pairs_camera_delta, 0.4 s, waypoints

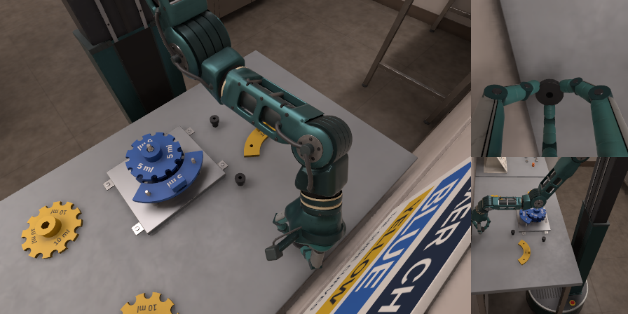R 135 161 507, 4 53 85, -11 -84 53, 33, tips 0 -25 151, 21 12 151, -22 13 151. Base. Camera 575, -3 -53 -85

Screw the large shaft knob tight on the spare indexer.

position x=-38 y=-22 z=-73 rotation rx=+0.3 ry=-1.9 rz=-2.4 grip=-15 thumb thumb_x=+0 thumb_y=+28 thumb_z=-15 index index_x=-36 index_y=-21 index_z=-26 middle middle_x=+34 middle_y=-20 middle_z=-24 | base forward=+0 left=+0 turn_left=+0.0
